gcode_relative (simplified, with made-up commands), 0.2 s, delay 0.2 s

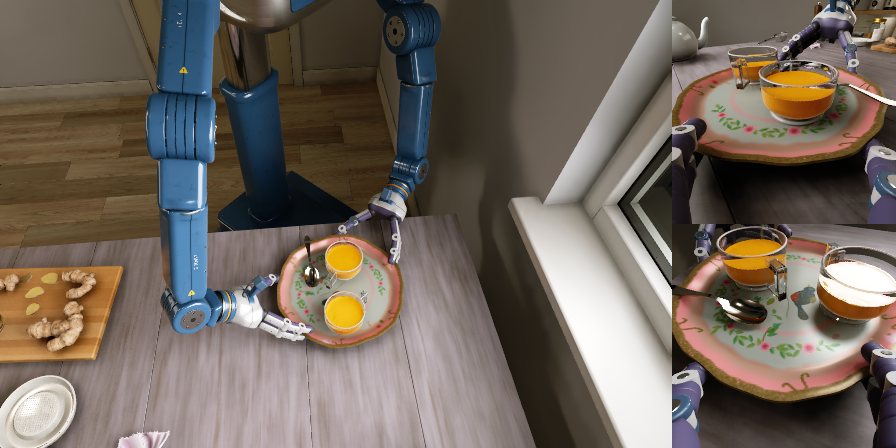R 443 -424 28, 33 71 -62, 92 -39 4, 126, tips 0 -75 145, 12 74 147, -12 74 147. L 478 -197 25, 13 -95 -30, -99 -12 -6, 126, tips 0 75 145, 12 -74 147, -12 -77 145. Camera 801 -699 880, -39 47 -79, 77 63 0

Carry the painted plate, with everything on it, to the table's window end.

T2 M100 (middle) 0.0 1.0 1.1
